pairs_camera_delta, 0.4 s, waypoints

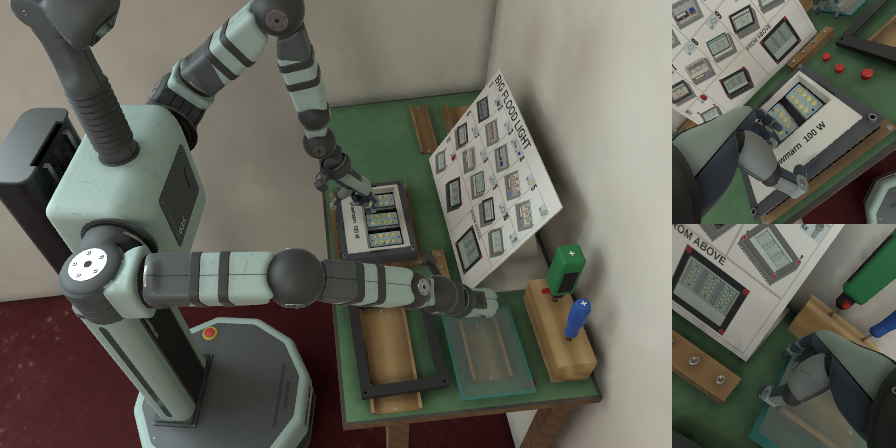R 286 171 1212, 5 38 92, 99 -11 -1, 33, tips 13 8 104, 13 71 105, 5 37 63, -9 34 55. L 41 -25 1343, -12 77 62, -99 -3 -16, 38, tips 12 -5 95, 13 -74 96, 5 -37 62, -8 -34 55. Base. Camera 1869, -8 -63 -77

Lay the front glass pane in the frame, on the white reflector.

R: position x=+2 y=+11 z=-10 grip=+1 thumb thumb_x=-1 thumb_y=+0 thumb_z=+0 index index_x=+0 index_y=+0 index_z=+0 middle middle_x=+0 middle_y=+0 middle_z=+0 ring ring_x=+0 ring_y=+0 ring_z=+0 | L: position x=+0 y=+0 z=+0 rotation rx=+0.1 ry=+0.0 rz=+0.0 grip=+1 thumb thumb_x=+0 thumb_y=+0 thumb_z=+0 index index_x=+0 index_y=+0 index_z=+0 middle middle_x=+0 middle_y=+0 middle_z=+0 ring ring_x=+0 ring_y=+0 ring_z=+0 | base forward=+0 left=+0 turn_left=+0.0
